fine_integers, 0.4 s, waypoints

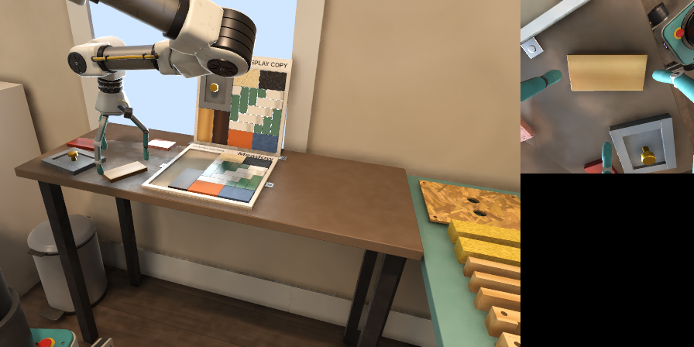R 374 -210 38, 8 9 -99, -28 96 6, 140, tips 0 -77 200, 67 38 200, -66 38 199. Base. Camera -523 -582 477, 88 -4 -47, -2 -100 5
37426,-20980,3817,-4249,30137,1161,14041,0,-7654,19969,6663,3848,20002,-6611,3815,19947,0,0,0

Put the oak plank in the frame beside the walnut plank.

37478,-20977,1864,-4242,30138,1166,12852,0,-7346,19929,6225,3583,19988,-6138,3539,20001,-3,14,0
